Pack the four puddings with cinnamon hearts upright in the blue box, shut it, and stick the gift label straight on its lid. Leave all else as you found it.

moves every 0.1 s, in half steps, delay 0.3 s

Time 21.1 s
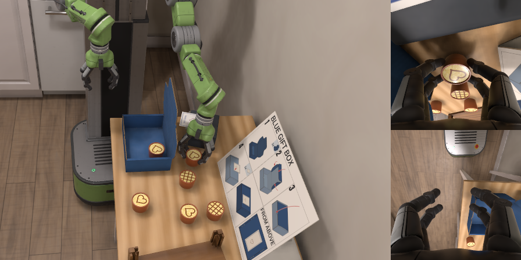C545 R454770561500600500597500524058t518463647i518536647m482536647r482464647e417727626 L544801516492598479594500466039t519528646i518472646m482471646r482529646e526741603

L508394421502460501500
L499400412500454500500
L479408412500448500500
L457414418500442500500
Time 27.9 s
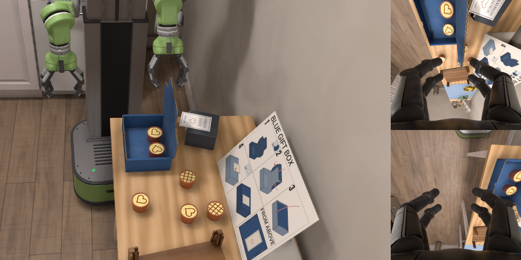C545 R429749522503599489597499524062t518461647i518539647m482539647r482461647e419717598 L518733529510591459599488498051t519533646i518466646m482466646r482534646e514732609

L604514506495580472500
L596514505495574472500
L585514504497564472500
L566512503497550477500
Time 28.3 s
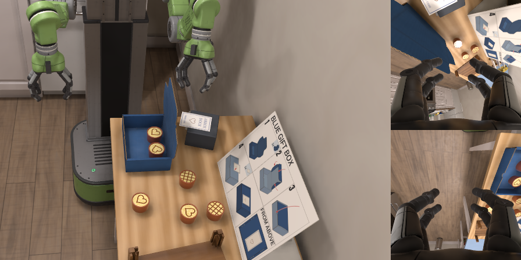C545 R424746515504599487597499524062t518461647i518539647m482539647r482461647e418715594 L540734529499589454577472443051t519533646i518466646m482466646r482534646e527736608

L542506503498534484500
L521502502498518490500
Re501512492 Le493472521
Le489470521
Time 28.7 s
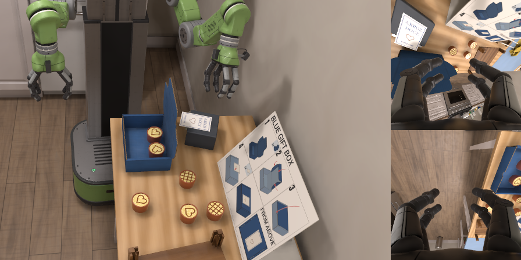C545 R425746515504599486597500524062t518461647i518539647m482539647r482461647e418716594 L557738530494588454540460418051t519533646i518466646m482466646r482534646e536737607

L498496504500500500500
hold
hold
hold
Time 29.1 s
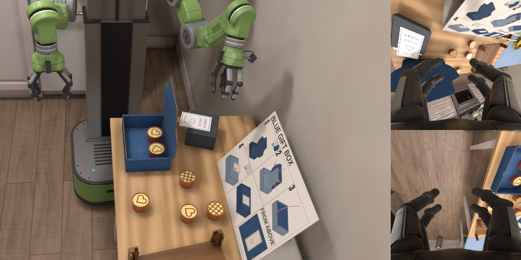C545 R425746515504599486597500524062t518461647i518539647m482539647r482461647e418717593 L559738530494588453535458416051t519533646i518466646m482466646r482534646e537737607

L499500502
R498506504e501508498 L498506504e499508497
R498520504e501520498 L498518504e499520497
R499536502e502534496 L499534502e499534497
R499546502e502546496 L499546502e498544499
